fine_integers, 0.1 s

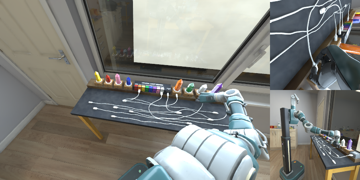R 195 -757 49, 35 -55 -75, 61 75 -26, 1, tips 19 35 106, 19 58 108, 7 45 63, -10 43 56, -22 42 51. Base. Head -35 48. Camera 113 -51 693, 55 -38 -74, -57 -82 0
19468,-75748,4927,7437,24161,-6106,112,1918,3545,10630,1868,5768,10832,654,4547,6253,-984,4309,5595,-2196,4222,5054,0,0,0,-6085,8385

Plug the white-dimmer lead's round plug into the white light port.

19984,-76143,5192,7426,24133,-6119,0,2023,6065,8694,2439,3244,8632,657,4549,6245,-1001,4293,5589,-2162,4224,5043,3,-1,3,-6083,8383
